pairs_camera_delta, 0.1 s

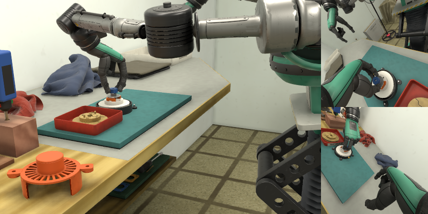R 50 -204 1246, 1 96 28, -100 -1 9, 44, tips 15 6 125, 15 87 125, 7 43 74, -10 40 66, -22 39 60. L -134 -54 1081, 1 96 28, -75 19 -64, 21, tips 15 -29 125, 24 -65 125, 6 -66 126, -10 -43 56, -22 -41 51. Base. Camera 339, -2 -96 -28

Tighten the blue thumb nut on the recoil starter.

R: position x=+0 y=+0 z=+0 grip=+1 thumb thumb_x=+0 thumb_y=+0 thumb_z=+0 index index_x=+0 index_y=+0 index_z=+0 middle middle_x=+0 middle_y=+0 middle_z=+0 ring ring_x=+0 ring_y=+0 ring_z=+0 little little_x=+0 little_y=+0 little_z=+0 | L: position x=+0 y=+0 z=+0 rotation rx=-0.2 ry=-13.4 rz=-4.0 grip=+4 thumb thumb_x=+0 thumb_y=+1 thumb_z=+0 index index_x=+0 index_y=-1 index_z=+0 middle middle_x=+0 middle_y=-3 middle_z=+0 ring ring_x=+0 ring_y=+0 ring_z=+0 little little_x=+0 little_y=+1 little_z=+0 | base forward=+0 left=+0 turn_left=+0.0
